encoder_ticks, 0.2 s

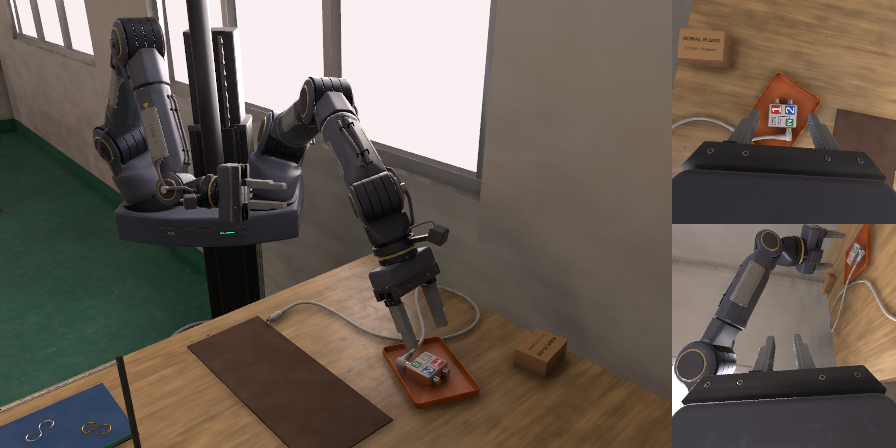R joints -50 55 -23 110 -41 -71 97, 433 223 212, 29 96 4, 23 -3 -97, 26. L joints 11 58 -14 43 -26 51 39, 704 474 87, 32 34 -88, 73 -69 0, 69. Torso joints 432. Camera 1494 346 632, -91 -1 -41, -1 100 -2
1474,2674,1787,3304,1584,1235,3152,26,2174,2708,1894,2532,1756,2627,2491,69,432

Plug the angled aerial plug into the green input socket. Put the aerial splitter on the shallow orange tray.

1474,2673,1787,3304,1584,1236,3153,26,2152,2665,1891,2550,1755,2659,2489,69,432
